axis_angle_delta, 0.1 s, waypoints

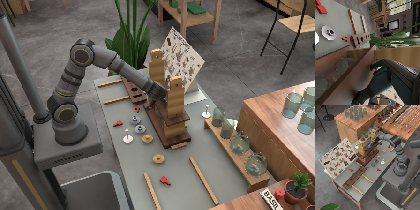R 521 3 160, 53 1 -85, -1 100 1, 51, tips 14 -4 105, 13 83 105, 6 38 53. Base. Camera 169 -904 1011, 24 70 -67, 94 -34 -3

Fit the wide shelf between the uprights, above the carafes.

position: 0.0 0.0 -0.1; rotation: -0.55 -0.70 -0.45 0.1; gripper: 5.7; thumb: 0.1 -0.5 -0.1; index: 0.1 0.5 -0.1; middle: 0.0 0.0 0.0
base: 0.0 0.0 0.0
